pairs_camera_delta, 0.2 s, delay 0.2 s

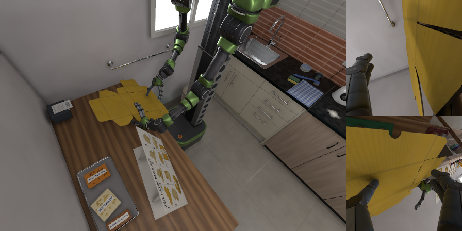R -159 -158 1282, -25 97 -3, 86 21 -46, 110, tips 0 -64 145, 12 63 147, -12 63 147. L -275 -19 1095, -73 -61 31, -44 76 48, 126, tips 0 75 146, 12 -74 147, -12 -74 147. Base. Camera 1834, 11 -57 -81

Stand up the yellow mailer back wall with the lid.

R: position x=-31 y=+0 z=-45 rotation rx=-0.1 ry=+0.1 rz=-0.2 grip=+1 thumb thumb_x=+0 thumb_y=+0 thumb_z=+0 index index_x=+0 index_y=+0 index_z=+0 middle middle_x=+0 middle_y=+0 middle_z=+0 | L: position x=+0 y=+0 z=+0 rotation rx=+0.0 ry=+0.0 rz=-0.1 thumb thumb_x=+0 thumb_y=-1 thumb_z=+0 | base forward=+0 left=+0 turn_left=+0.0
